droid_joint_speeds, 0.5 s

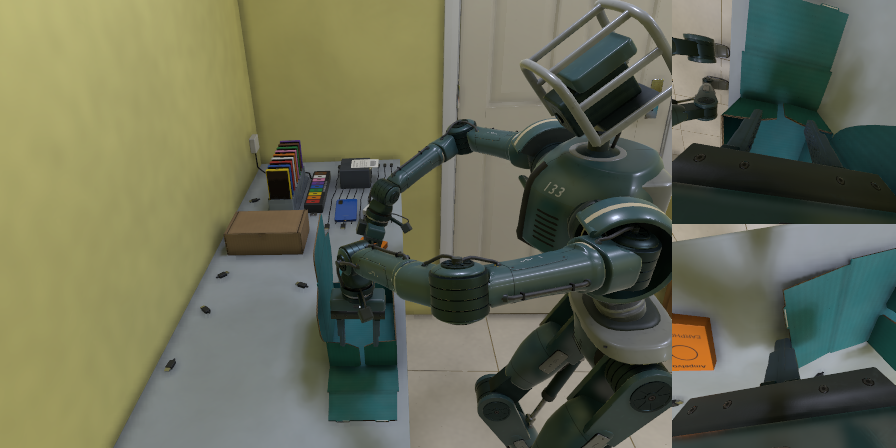R joints 76 62 -94 102 71 -56 43, 503 -288 35, 33 13 -94, -7 99 11, 0. L joints 96 26 -110 87 96 -72 -32, 505 105 82, 2 -2 -100, 100 -2 3, 60. Torso joints 376. Base. Camera 446 1042 874, 8 -88 -48, -100 -6 -7

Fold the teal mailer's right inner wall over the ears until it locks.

[-0.16, 0.17, 0.18, -0.10, 0.78, 0.37, -0.47, 1.00, 0.00, 0.00, 0.00, 0.00, 0.00, 0.00, 0.00, 0.45, 0.000, 0.000, 0.000, 0.000]
